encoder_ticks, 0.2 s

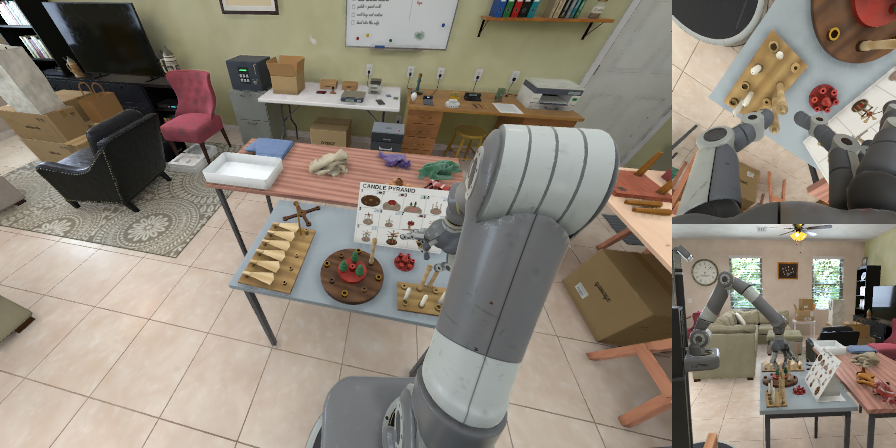R joints 9 21 -14 113 -3 52 -73, 526 -163 201, 5 3 -100, 87 50 5, 27, tips 0 -26 176, 30 124 157, 0 24 178, -30 123 159. Torso joints 750. Base. Head 1 44. Camera 22 158 862, 71 1 -70, 2 -100 0
2145,2292,1887,3337,2017,2639,1218,27,0,-26,176,30,124,157,0,24,178,-30,123,159,750,0,0,2048,2061,2553

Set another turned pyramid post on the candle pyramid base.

2145,2294,1888,3338,2019,2635,1218,28,0,-27,176,30,124,157,0,25,178,-30,125,157,750,0,0,2048,2061,2553
